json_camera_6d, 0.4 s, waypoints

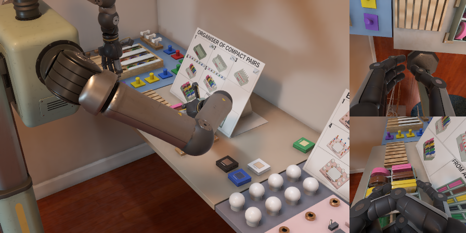R 49 -22 1769, -35 4 93, 89 -29 35, 51, tips 0 -43 141, 23 -44 48, 0 25 149, -23 -45 45. L -234 -161 1821, 3 84 55, 54 45 -72, 10, tips 0 15 145, 23 -13 147, 0 -13 147, -23 -13 146. Base. Camera 1020, -3 -84 -55
{"right": {"position": [0.049, -0.022, 1.769], "rotation": [-0.286, -0.956, -0.064, 0.890, -0.290, 0.352], "gripper": 0.051, "thumb": [0.000, -0.043, 0.141], "index": [0.023, -0.044, 0.048], "middle": [0.000, 0.025, 0.149], "ring": [-0.023, -0.045, 0.045]}, "left": {"position": [-0.234, -0.161, 1.821], "rotation": [0.843, -0.317, 0.435, 0.537, 0.447, -0.715], "gripper": 0.010, "thumb": [0.000, 0.015, 0.145], "index": [0.023, -0.013, 0.147], "middle": [0.000, -0.013, 0.147], "ring": [-0.023, -0.013, 0.146]}, "base": [0.000, 0.000, 0.000]}

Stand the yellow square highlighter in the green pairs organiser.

{"right": {"position": [0.050, -0.019, 1.771], "rotation": [-0.273, -0.960, -0.056, 0.891, -0.275, 0.362], "gripper": 0.036, "thumb": [0.000, -0.035, 0.140], "index": [0.023, -0.043, 0.048], "middle": [0.000, 0.014, 0.146], "ring": [-0.023, -0.044, 0.044]}, "left": {"position": [-0.234, -0.161, 1.821], "rotation": [0.843, -0.317, 0.435, 0.537, 0.447, -0.715], "gripper": 0.010, "thumb": [0.000, 0.014, 0.145], "index": [0.023, -0.013, 0.147], "middle": [0.000, -0.013, 0.147], "ring": [-0.023, -0.012, 0.146]}, "base": [0.000, 0.000, 0.000]}
